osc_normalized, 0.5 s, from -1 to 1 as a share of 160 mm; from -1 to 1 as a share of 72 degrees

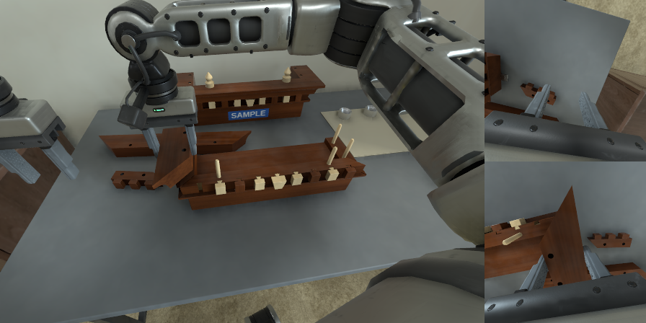R 450 -34 942, 0 0 -100, 26 97 0, 59. L 452 170 963, 0 2 -100, 27 96 2, 52. Base. Head -24 46. Camera 114 -33 1226, 64 -28 -72, -41 -91 0

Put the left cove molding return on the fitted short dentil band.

[-0.004, -0.002, -0.091, 0.000, 0.000, 0.000, 0.10, 0.000, 0.000, 0.000, 0.000, 0.000, 0.000, 0.05, 0.000, 0.000, 0.000, 0.000, 0.000]
